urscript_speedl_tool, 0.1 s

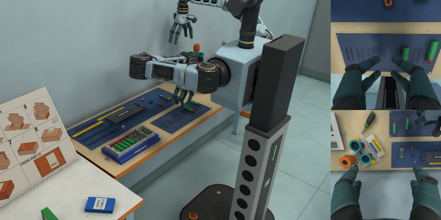R 103 584 1742, 0 100 0, -66 0 -75, 112, tips 19 -66 131, 19 66 131, -19 66 131, -19 -66 131. L 114 823 1478, -3 100 -5, 66 6 75, 22, tips 18 19 131, 19 -19 131, -19 -19 131, -19 19 131. Base. Camera 901, 2 51 86, 100 -3 0

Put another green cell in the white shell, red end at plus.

speedl(in_tool([0.000, -0.005, 0.000, 0.00, 0.00, 0.00]), a=5) # right
rq_move(0) # right
set_thumb([0.000, 0.000, 0.000]) # right
set_index([0.000, 0.000, 0.000]) # right
set_middle([0.000, 0.000, 0.000]) # right
set_ring([0.000, 0.000, 0.000]) # right
speedl(in_tool([0.001, 0.111, 0.096, -0.12, 0.00, 0.00]), a=5) # left
rq_move(205) # left
set_thumb([0.000, 0.000, 0.000]) # left
set_index([0.000, 0.000, 0.000]) # left
set_middle([0.000, 0.000, 0.000]) # left
set_ring([0.000, 0.000, 0.000]) # left
set_base([0.000, 0.000, 0.00])
